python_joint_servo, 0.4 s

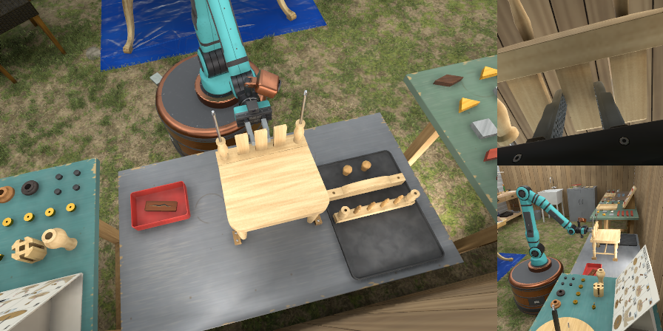R joints 57 -5 142 13 -48 -8, 367 -541 243, 40 -92 1, 92 40 0, 35. Base. Camera 460 -1000 970, -13 45 -88, 98 18 -6
arm.servo_j([0.996, -0.087, 2.484, 0.221, -0.846, -0.147])
arm.gripper.move(0.035)
base.move(0.000, 0.000, 0.000)

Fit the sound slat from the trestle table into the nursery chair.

arm.servo_j([0.997, -0.087, 2.485, 0.220, -0.845, -0.146])
arm.gripper.move(0.050)
